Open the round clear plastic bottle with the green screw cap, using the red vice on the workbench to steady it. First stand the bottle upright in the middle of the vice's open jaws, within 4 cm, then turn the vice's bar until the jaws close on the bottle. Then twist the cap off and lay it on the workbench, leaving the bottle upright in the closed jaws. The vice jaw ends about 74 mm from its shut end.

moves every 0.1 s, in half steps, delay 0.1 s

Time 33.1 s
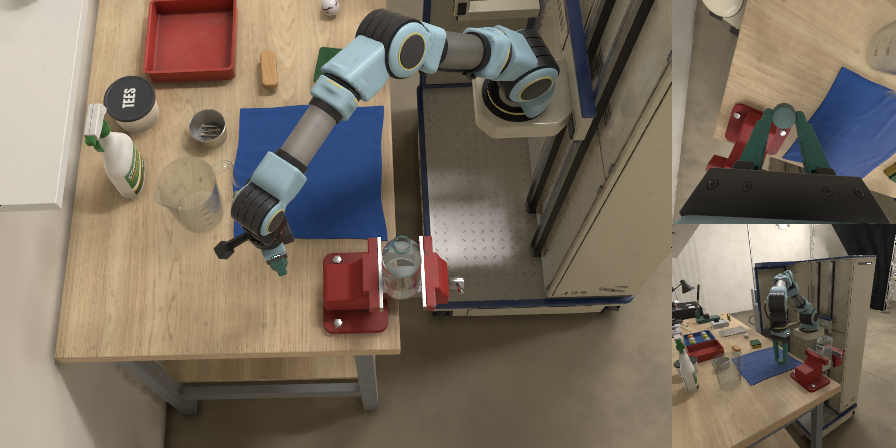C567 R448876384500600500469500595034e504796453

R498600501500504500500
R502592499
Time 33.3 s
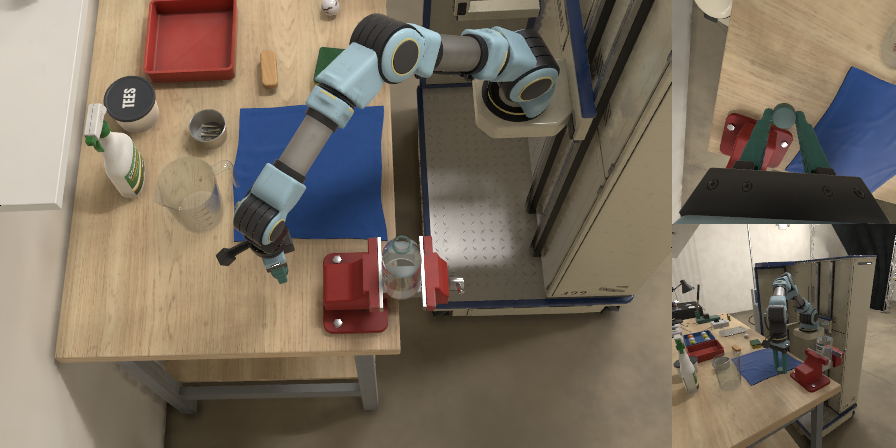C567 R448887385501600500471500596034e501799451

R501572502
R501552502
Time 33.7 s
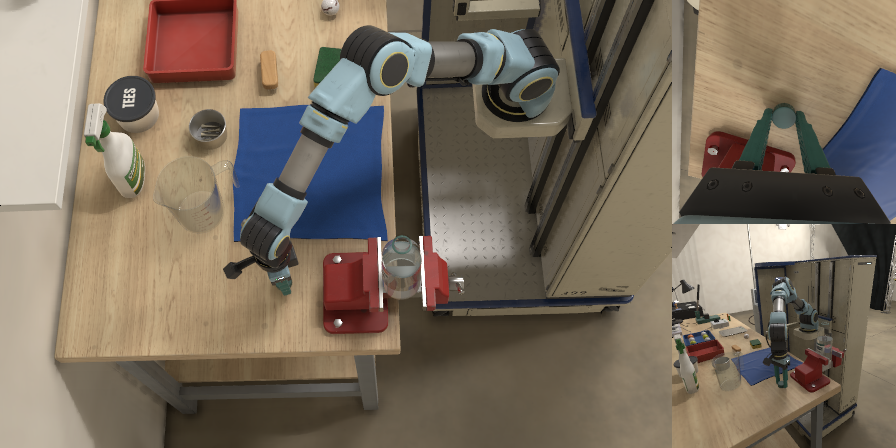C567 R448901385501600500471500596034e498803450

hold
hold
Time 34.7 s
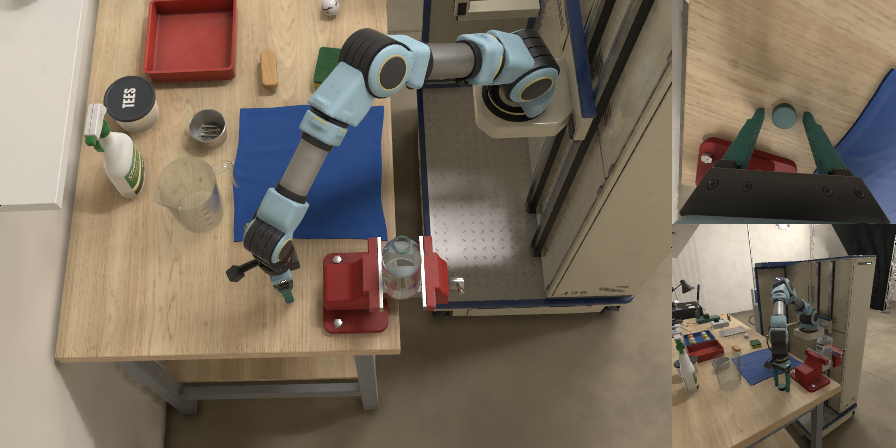C567 R448904384500600500471500596057e498803450

R500454500
R501428502
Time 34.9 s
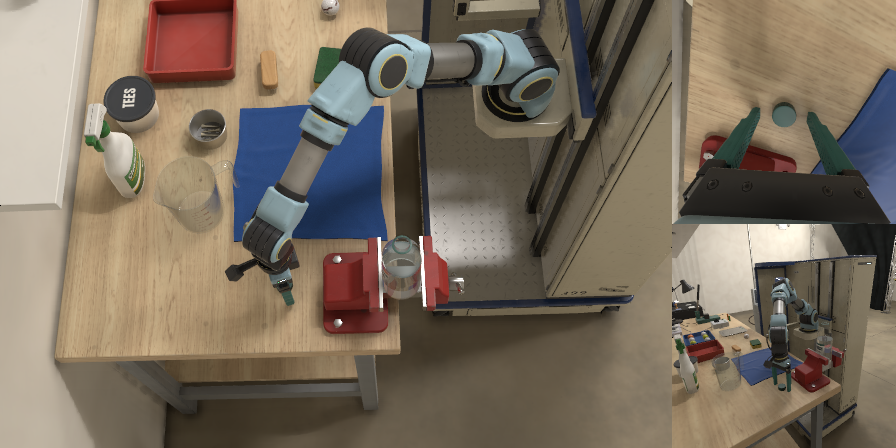C567 R448900384500600500471500596078e499802450

R503412501
R503406501
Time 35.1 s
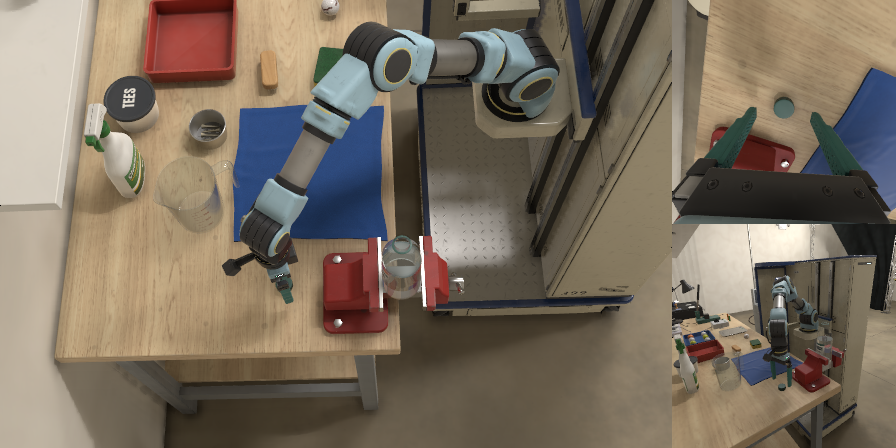C567 R448891384500600500471500596080e501799452

R501412502
R501428502
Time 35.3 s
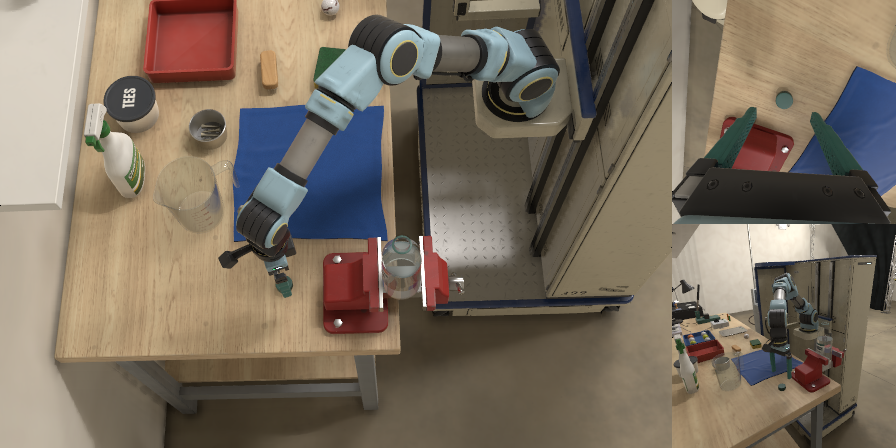C567 R448883385500600500471500596080e502797452

R502448499
R502474499
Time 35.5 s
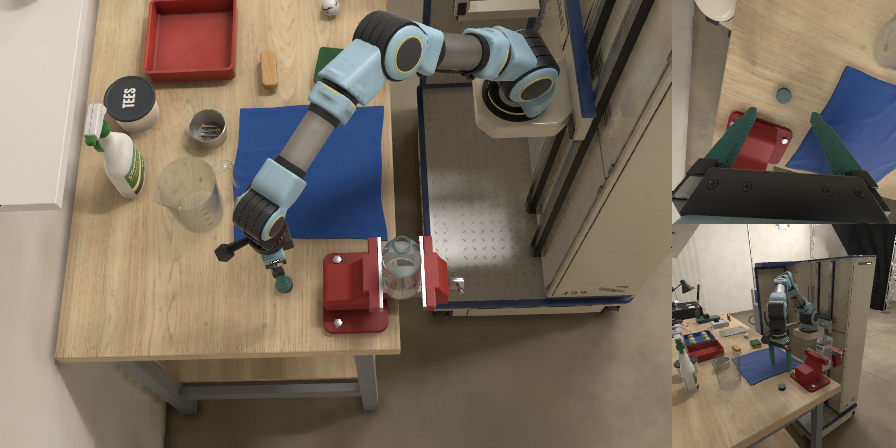C567 R448875384500600500471500596080e505795453

R500490500
hold
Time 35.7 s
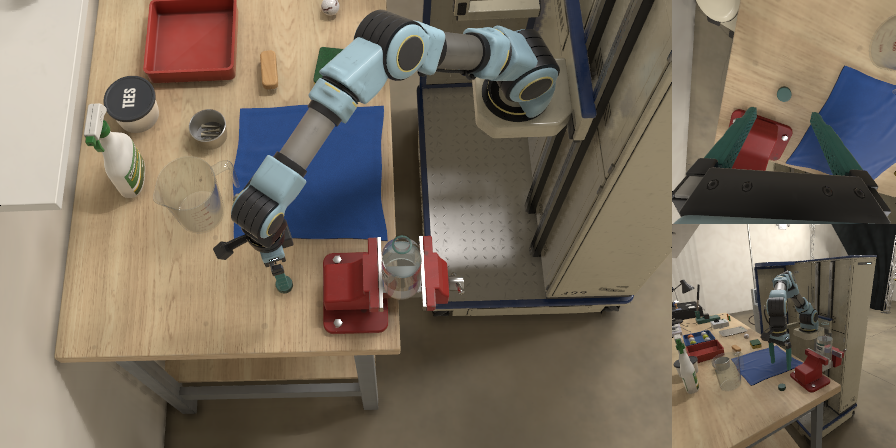C567 R448874384500600500471500596080e505794453

hold
hold
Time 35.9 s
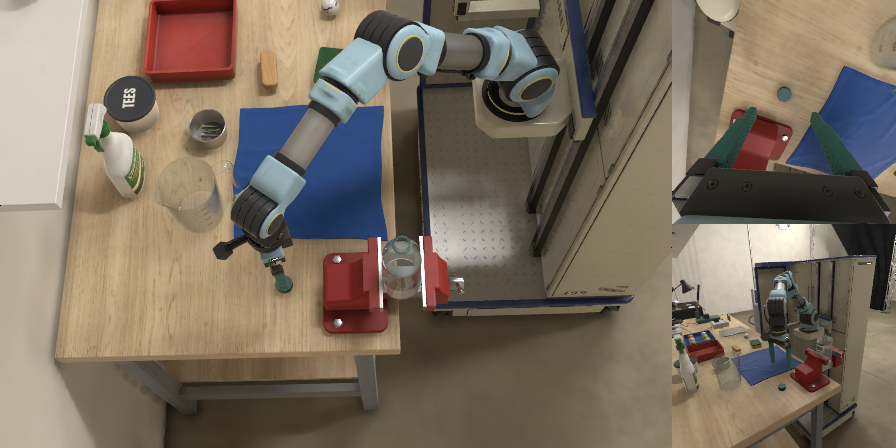C567 R448874384500600500471500596080e505795453

hold
hold
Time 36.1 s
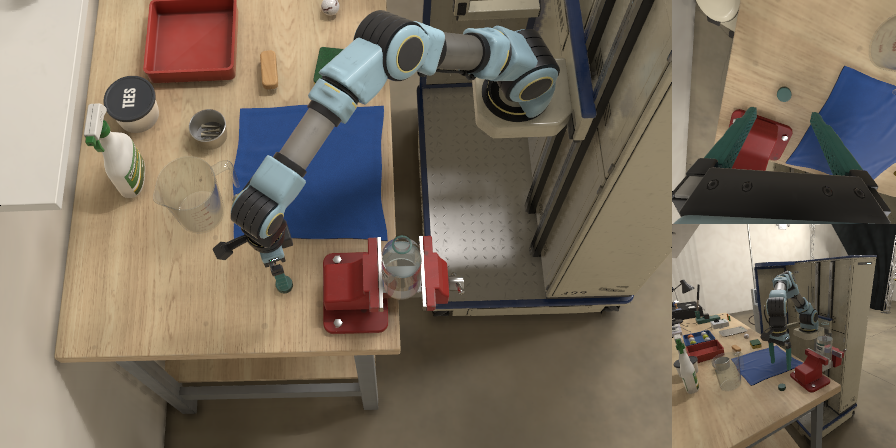C567 R448874384500600500471500596080e505795452

hold
hold
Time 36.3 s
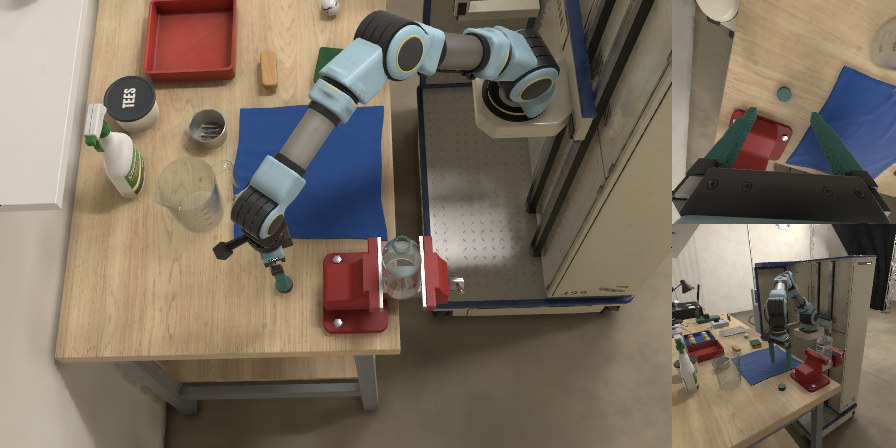C567 R448874384500600500471500596080e505795452

hold
hold
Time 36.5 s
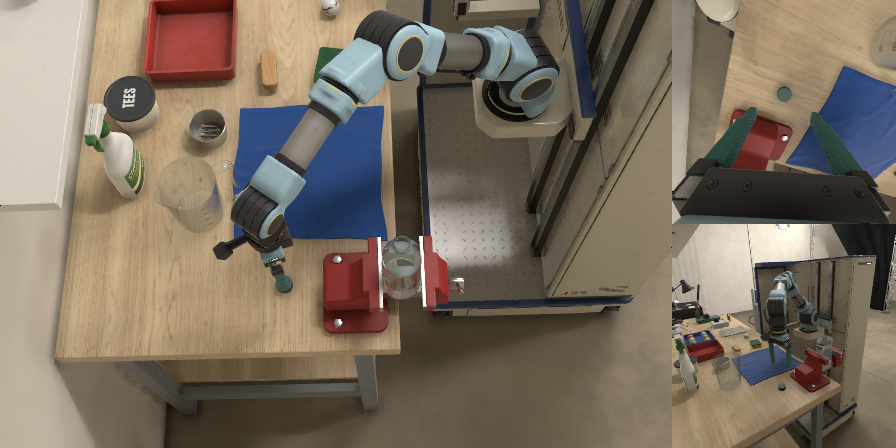C567 R448874384500600500471500596080e505795452

done
